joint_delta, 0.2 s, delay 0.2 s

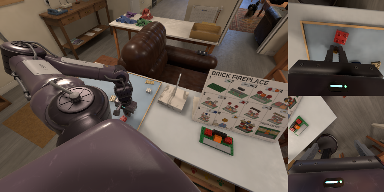R joints -23 142 32 101 -76 43 138, 471 -302 353, 3 -2 -100, -9 -100 1, 110. L joints 84 108 -113 128 -65 -16 -45, 235 413 26, 0 0 -100, -49 87 0, 14. Torso joints 769. Base. Head 54 50. Camera 99 63 635, 37 51 -77, 81 -59 0

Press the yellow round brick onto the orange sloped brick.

R498501500498501500499500 L523416568546407527650486 B500500500 E500500
